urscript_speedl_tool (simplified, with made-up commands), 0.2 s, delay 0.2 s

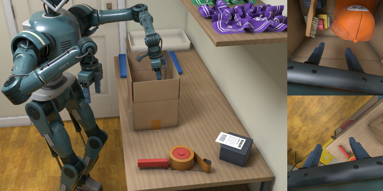R -212 700 1141, 1 100 0, 37 0 93, 70. L 69 818 1495, 18 98 3, 4 -3 100, 54. Base. Camera 1828, -1 53 85, 100 1 0

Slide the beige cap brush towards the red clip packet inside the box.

right: speedl(in_tool([0.000, 0.000, 0.000, 0.00, 0.00, 0.00]), a=5)
right: rq_move(93)
left: speedl(in_tool([-0.009, -0.102, 0.046, 0.08, 0.26, 0.25]), a=5)
left: rq_move(131)
set_base([0.000, 0.000, 0.00])
